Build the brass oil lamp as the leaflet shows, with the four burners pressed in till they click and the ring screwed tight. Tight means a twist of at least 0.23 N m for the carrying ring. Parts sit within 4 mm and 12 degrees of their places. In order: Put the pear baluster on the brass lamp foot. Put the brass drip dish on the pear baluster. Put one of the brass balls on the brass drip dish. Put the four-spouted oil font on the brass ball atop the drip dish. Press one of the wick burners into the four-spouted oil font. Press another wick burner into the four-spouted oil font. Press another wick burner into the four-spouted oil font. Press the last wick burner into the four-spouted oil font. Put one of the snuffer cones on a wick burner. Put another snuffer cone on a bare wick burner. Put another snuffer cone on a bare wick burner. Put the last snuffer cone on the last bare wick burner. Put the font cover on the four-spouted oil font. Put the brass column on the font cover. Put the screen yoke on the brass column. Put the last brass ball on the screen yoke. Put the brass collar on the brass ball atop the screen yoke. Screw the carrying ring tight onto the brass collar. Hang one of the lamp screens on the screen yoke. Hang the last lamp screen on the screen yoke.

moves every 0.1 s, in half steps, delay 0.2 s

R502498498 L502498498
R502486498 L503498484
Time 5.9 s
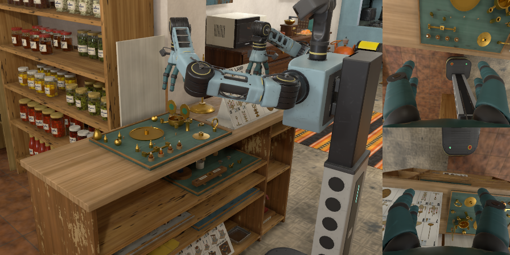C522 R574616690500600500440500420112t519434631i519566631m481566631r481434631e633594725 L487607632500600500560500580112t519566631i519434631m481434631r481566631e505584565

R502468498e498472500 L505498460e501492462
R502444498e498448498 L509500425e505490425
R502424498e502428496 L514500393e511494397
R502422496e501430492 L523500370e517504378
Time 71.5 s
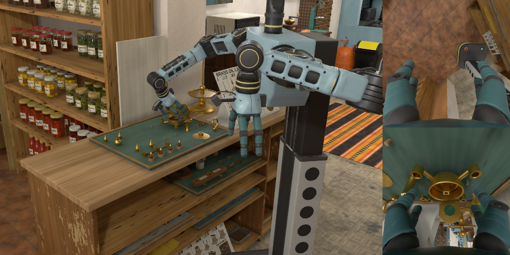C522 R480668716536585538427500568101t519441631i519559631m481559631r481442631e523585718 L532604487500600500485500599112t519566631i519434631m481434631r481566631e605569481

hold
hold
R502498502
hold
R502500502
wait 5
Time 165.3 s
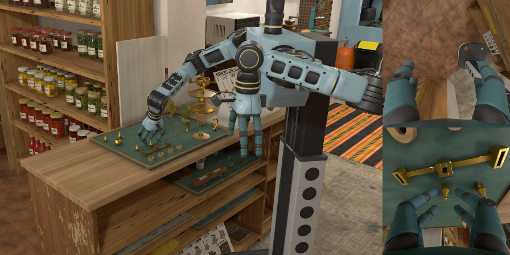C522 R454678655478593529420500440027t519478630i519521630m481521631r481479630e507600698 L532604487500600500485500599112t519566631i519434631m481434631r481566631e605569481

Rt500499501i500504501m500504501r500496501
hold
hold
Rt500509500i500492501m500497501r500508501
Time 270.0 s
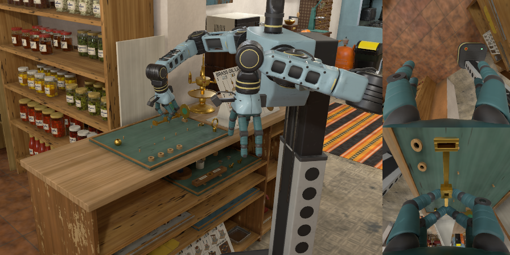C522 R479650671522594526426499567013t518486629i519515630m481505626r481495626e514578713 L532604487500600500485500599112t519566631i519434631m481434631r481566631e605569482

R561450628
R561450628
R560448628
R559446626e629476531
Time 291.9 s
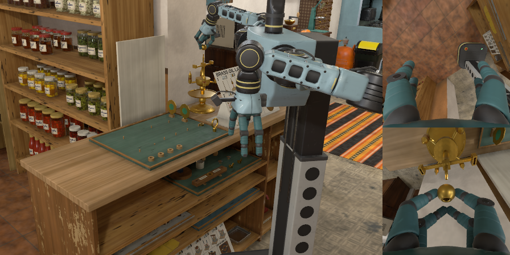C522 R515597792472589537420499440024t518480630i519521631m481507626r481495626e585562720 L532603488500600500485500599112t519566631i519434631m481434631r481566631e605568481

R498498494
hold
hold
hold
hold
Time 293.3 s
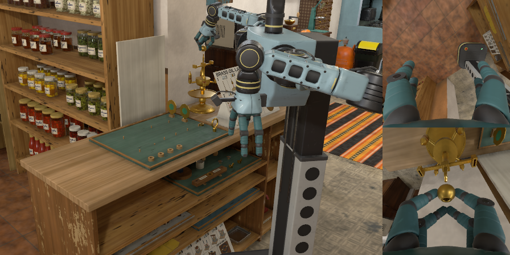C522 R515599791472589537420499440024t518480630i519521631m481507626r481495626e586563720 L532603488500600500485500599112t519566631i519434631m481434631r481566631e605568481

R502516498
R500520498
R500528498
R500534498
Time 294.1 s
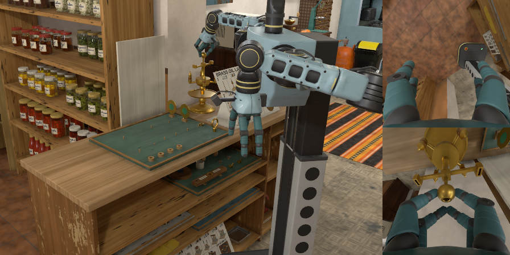C522 R515609791472589537420499440024t518480630i519521631m481507626r481495626e587565719 L532603488500600500485500599112t519566631i519434631m481434631r481566631e605568481

R500526498
R500516498
hold
hold
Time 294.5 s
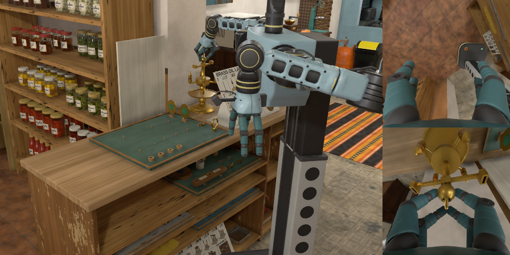C522 R515613791472589537420499440024t518480630i519521631m481507626r481495626e587566719 L532603488500600500485500599112t519566631i519434631m481434631r481566631e605568481

R502498498
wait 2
Rt500507498i500487496m500496498r500504498
Rt500499500i500499500m500501500r500501500
R502496498t500498500i500502500m500502500r500498500
Rt500496500i500504500m500504500r500496500
R502496498t500490500i500510500m500514502r500483502
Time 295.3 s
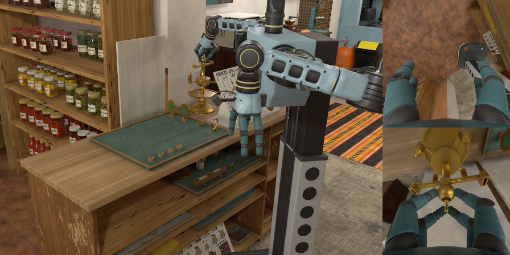C522 R515614791472589537420499440027t518478631i519522631m481508627r481494627e587566719 L532603487500600500485500599112t519566631i519434631m481434631r481566631e605568481

R502492496t500490500i500511499m500518503r500480503
R505478490t500495500i500506500m500517503r500482503
R511462483m500511502r500488502
R516446477
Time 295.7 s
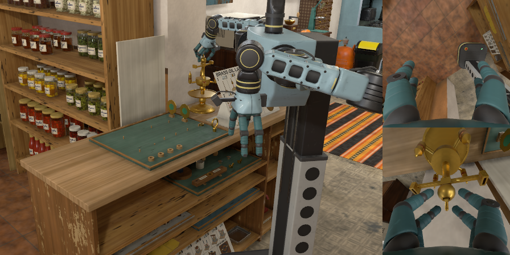C522 R516613790472589537420499440047t518468631i519532631m481524629r481476629e588565719 L532603487500600500485500599112t519566631i519434631m481434631r481566631e605568481

R520438472m500504501r500496501e523494486
R518444477e521494486
R515456481
hold
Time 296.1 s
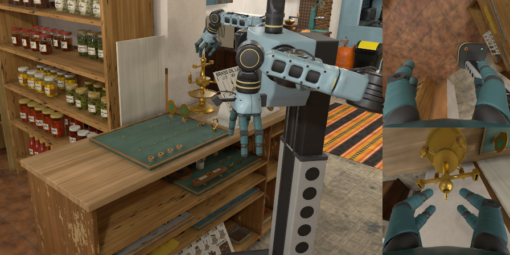C522 R518604787472588537420499440047t518469631i519532631m481531631r481470631e591564717 L532603487500600500485500599112t519566631i519434631m481434631r481566631e605568481

R504488494r500499500
hold
hold
hold
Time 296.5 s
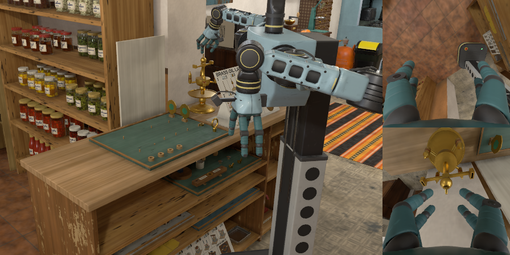C522 R520601785472589537420499440047t518469631i519532631m481531631r481469631e592563716 L532603487500600500485500599112t519566631i519434631m481434631r481566631e605568481

Rt500498501i500501501m500502501r500498501
Rt500490502i500510502m500511502r500490502
Rt500478502i500522502m500522502r500478502
Rt500474501i500529500m500529500r500471500
Rt500477498i500525498m500525498r500475498
Rt500486498
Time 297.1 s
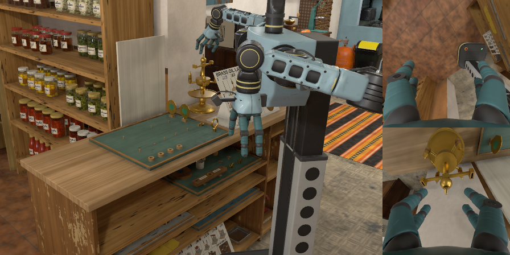C522 R520601785472589537420499440086t518448633i519551634m481551633r481450633e593563716 L532603487500600500485500599112t519566631i519434631m481434631r481566631e605568481

hold
hold
hold
R499488486498496496500t500512500i500489500m500488500r500512500
R496478470493490492500m500488500
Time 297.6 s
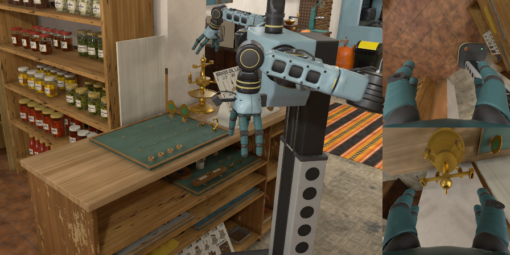C522 R520601785472589537420499440112t518434631i519565631m481565631r481435631e593563716 L532603487500600500485500599112t519566631i519434631m481434631r481566631e605568481

R484480443487478489500t500510499i500490499m500489499r500511499
R472494416485468485500t500509499i500491499m500490499r500510499
R460512395483462485500t500511498i500490499m500489498r500511497
R455526381485458483500t500511493i500489495m500488492r500512491
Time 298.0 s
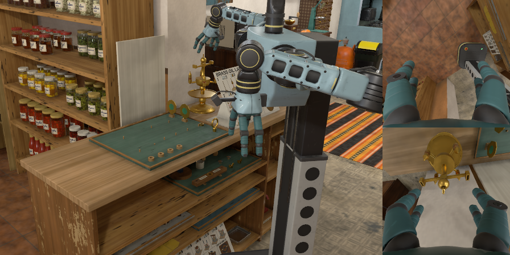C522 R518598780473591531424500435091t518447631i519554631m481553631r481447631e592562716 L532603487500600500485500599112t519566631i519434631m481434631r481566631e605568481

R457534373487456483500t500515486i500488489m500485486r500516485
R460540371487454485500t500515484i500483483m500484484r500516484
R466546368489452485500t501512487i500485485m500487486r500512487
R470548370489452485500t500508491i500489488m500491490r500508491e496508504
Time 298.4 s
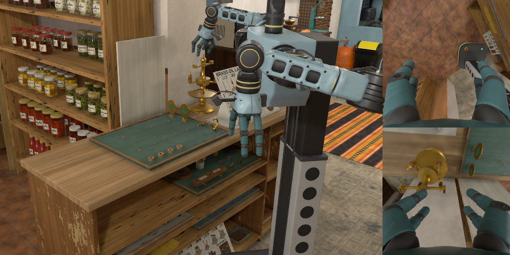C522 R511602761476595519440501420059t518465621i519540625m481537622r481464621e592561716 L532603487500600500485500599112t519566631i519434631m481434631r481566631e605568481

R477550373491452485500t500503497i500496495m500497496r500503497e490508507
R479552377493452484500t500502498i500498497m500498498r500502498e489508509
R485556383493452486500i500499500r500501500
R488560391495452486500t500504498i500494498m500494497r500506497
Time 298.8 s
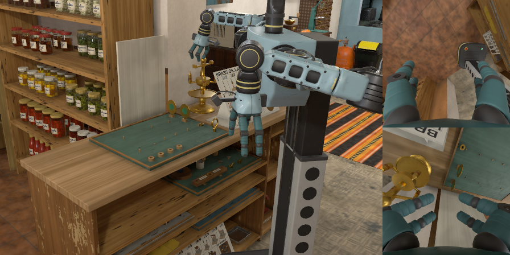C522 R507609743480597510460501408036t519474610i519527611m481526611r481474611e591562717 L532603487500600500485500599112t519566631i519434631m481434631r481566631e605568481

R495564398495452486500t500500499i500498498m500499499r500501499
R497568406497452486500
R502572418497452488500t500498501
R505574427497452488500i500501500
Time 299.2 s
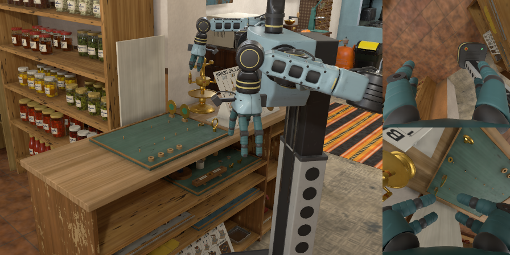C522 R505619723487599502489501401031t519476609i519523610m481523609r481477609e588562719 L532603487500600500485500599112t519566631i519434631m481434631r481566631e605568481

R508580439499452490500e469504514
R510586451501452490500e463506515
R511594465501452490500e461506517
R514600479501452492500e457504515
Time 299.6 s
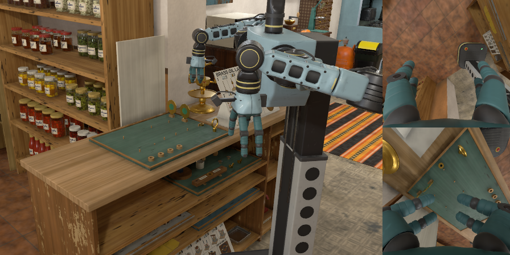C522 R505632712493600499515500401033t519475610i519524609m481524609r481476609e583562721 L532604487500600500485500599112t519566631i519434631m481434631r481566631e605569481

R516608495501452492500e457502517
R517616509504452494500e449508516
R518622523504452496500e449512516
R516626533504452498500
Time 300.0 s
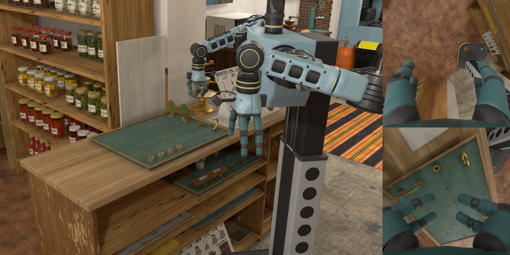C522 R508648708499600499541500409033t519475610i519524609m481524609r481476609e575562724 L532603487500600500485500599112t519566631i519434631m481434631r481566631e605568481

R515622539502456500500
R513610539502460500500
R508586531500470502500
R503560520500478502500
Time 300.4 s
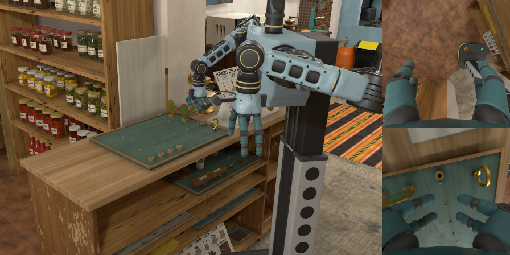C522 R510669713501600500563499423033t519475610i519524609m481524609r481476609e565565727 L532603487500600500485500599112t519566631i519434631m481434631r481566631e605568481

R503534510
hold
hold
hold
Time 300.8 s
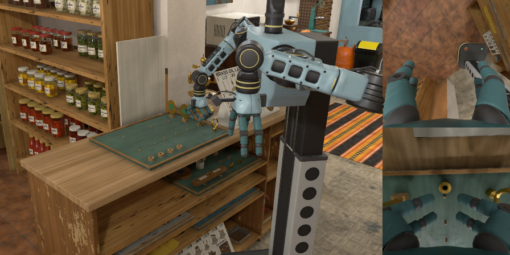C522 R511678716501600500572499431033t519475610i519524609m481524609r481476609e561567727 L532603487500600500485500599112t519566631i519434631m481434631r481566631e605568481

hold
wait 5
R502510502
R502522504
R502534504500498502500
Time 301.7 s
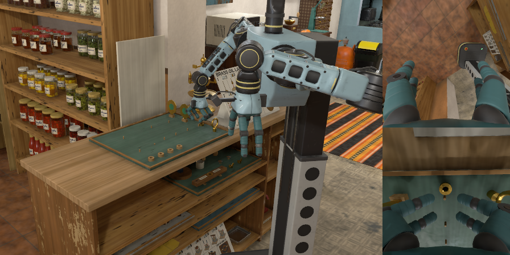C522 R511679716500600500572500431033t519475610i519524609m481524609r481476609e560567727 L532603487500600500485500599112t519566631i519434631m481434631r481566631e605568481

R500538504
R500534502
R500526500500500500500
R500516498
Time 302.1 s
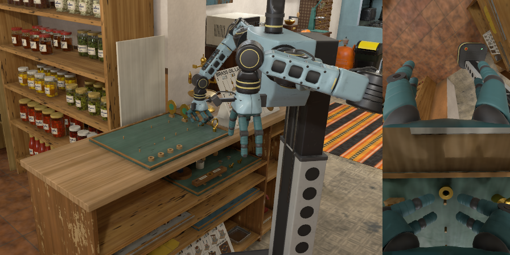C522 R511684717500600500573500431033t519475610i519524609m481524609r481476609e556569727 L532603487500600500485500599112t519566631i519434631m481434631r481566631e605568481

R502510500
R502504500
hold
hold
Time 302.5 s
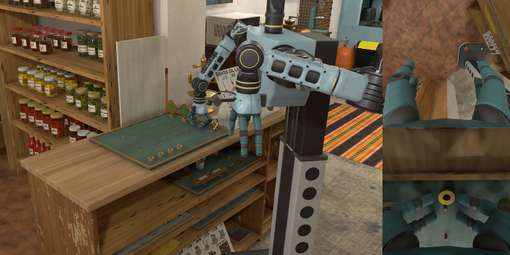C522 R511687717500600500573500431033t519475609i519524609m481524609r481476609e554570727 L532604487500600500485500599112t519566631i519434631m481434631r481566631e605568481

Rt500505500i500495500m500495500r500505500
hold
Rt500505500i500495500m500495500r500505500
Rt500505500i500495500m500495500r500505500
Rt500505500i500495500m500495500r500505500
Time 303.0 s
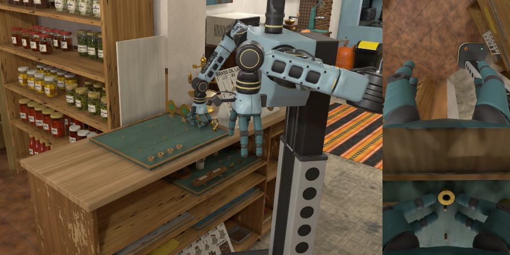C522 R511687717500600500573500431027t519478609i519521609m481521609r481479609e554570727 L532604487500600500485500599112t519566631i519434631m481434631r481566631e605568481

Rt500501500i500500501m500495500r500505500
Rt500499500i500501500m500495500r500505500
Rm500495500r500505500
Rm500495500r500505500
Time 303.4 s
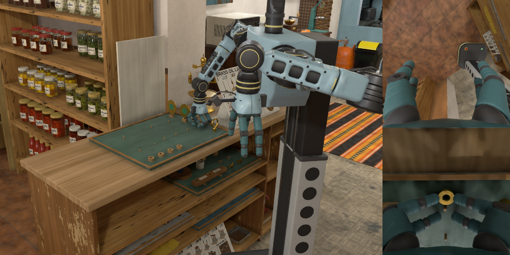C522 R511687717500600500573500431020t519482609i519518609m481515609r481485609e554570727 L532604487500600500485500599112t519566631i519434631m481434631r481566631e605568481

Rm500495500r500505500
Rm500495500r500505500
Rm500495500r500505500
Rm500500499r500500499
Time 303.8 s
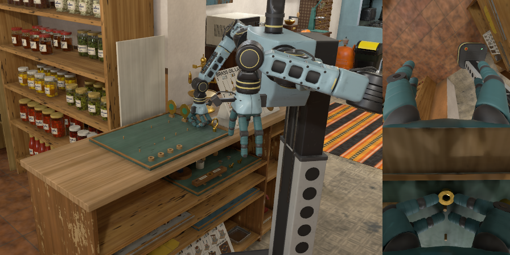C522 R511687717500600500573500431021t519482609i519519608m481510609r481490609e554570727 L532604487500600500485500599112t519566631i519434631m481434631r481566631e605568481

Rt500502499i500497499m500499498r500501498
Rt500503499i500496499m500498498r500502498
Ri500496498r500503498
hold
Rm500498499
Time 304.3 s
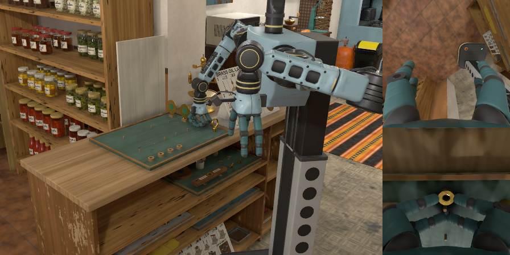C522 R511687717500600500573500431019t519482608i519518608m481507608r481493608e554570727 L532604487500600500485500599112t519566631i519434631m481434631r481566631e605568481

Ri500496499
R502498500
R502494500
R502488500
R500482500
R500478500e524496502
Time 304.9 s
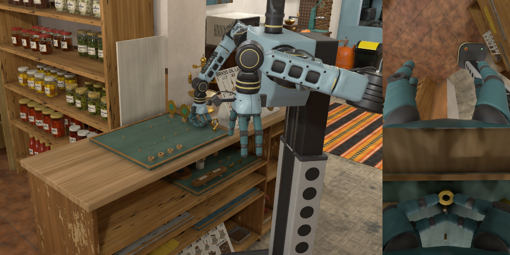C522 R511686717500600500573500431019t519482609i519518609m481507608r481494608e555569727 L532603487500600500485500599112t519566631i519434631m481434631r481566631e605568481

R500474500
R500474500
R502474500
R502476500
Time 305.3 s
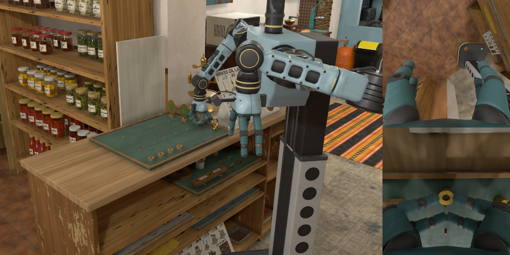C522 R511683717500600500573500431019t519482609i519518609m481507608r481494608e557569727 L532604487500600500485500599112t519566631i519434631m481434631r481566631e605568481

R500476500
R500476500
R500476500
R500482500
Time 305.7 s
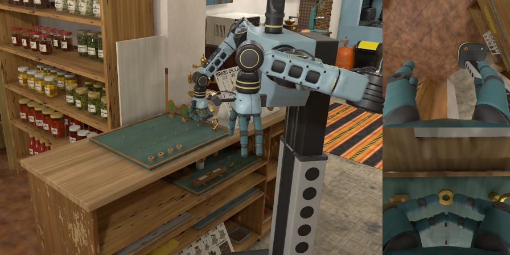C522 R511679717500600500573500431019t519482609i519518609m481507608r481494608e561567727 L532603487500600500485500599112t519566631i519434631m481434631r481566631e605568481

R502490500
hold
hold
hold
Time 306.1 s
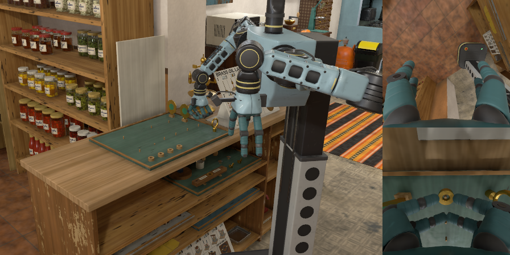C522 R511676717500600500573500431019t519482609i519518609m481507608r481494608e563566727 L532603487500600500485500599112t519566631i519434631m481434631r481566631e605568481

R498478496500504500500
R493454490500508500500
R479422487500516500500
R465400491500522500500e536490493
R455386509500526500500e534494494
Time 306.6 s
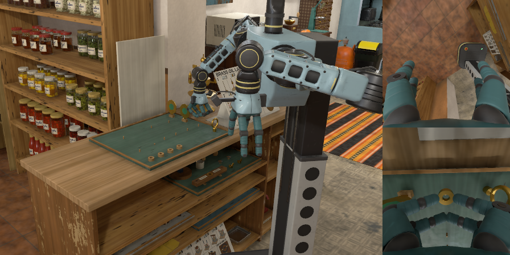C522 R510672716500600500571500429019t519482609i519518609m481507608r481494608e564566727 L532603487500600500485500599112t519566631i519434631m481434631r481566631e605568481

R450382532500528500500e524500494
R452384552500526498500e516500497
R455386565500524498500
R459386575500522500500
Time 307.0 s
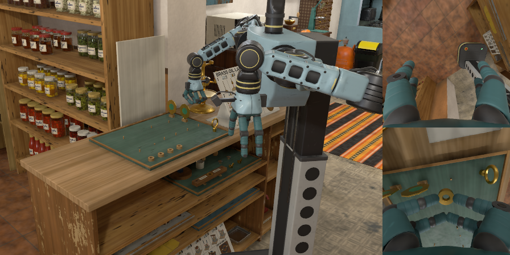C522 R503655718500600500560501420019t519482609i519518609m481507608r481494608e570564726 L532604487500600500485500599112t519566631i519434631m481434631r481566631e605569481

R462388579500522500500
R466388581500522500500
R466388579500520500500
R466384577500522500500
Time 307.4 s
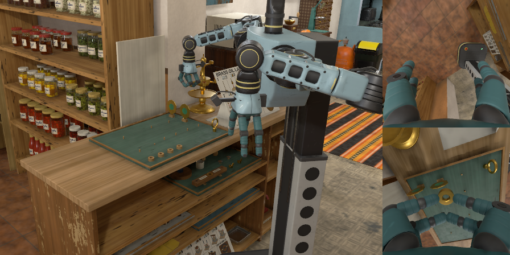C522 R497637730500600500550500413019t519482609i519518609m481507608r481494608e571564725 L532603487500600500485500599112t519566631i519434631m481434631r481566631e605569481

R463384569500522500500
R464388557500522500500e452508507
R465398541500518500500e450508506
R472418526500514498500e452510505
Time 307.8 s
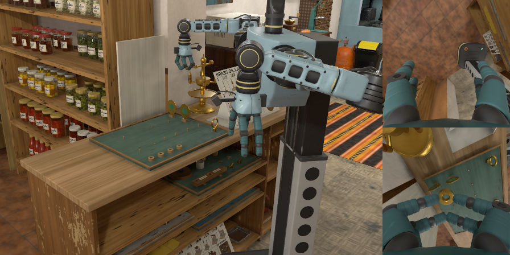C522 R490616743500600500538500407019t519482609i519518609m481507608r481494608e565564727 L532603487500600500485500599112t519566631i519434631m481434631r481566631e605569481

R479440516
R489464509i500496497
hold
hold
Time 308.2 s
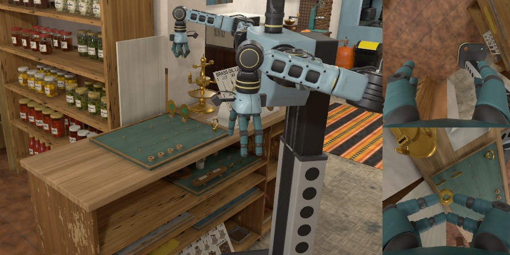C522 R486605747501600499532499405019t519482609i519518609m481507608r481494608e558565727 L532603487500600500485500599112t519566631i519434631m481434631r481566631e605568482

hold
R502498500502500502500
hold
hold
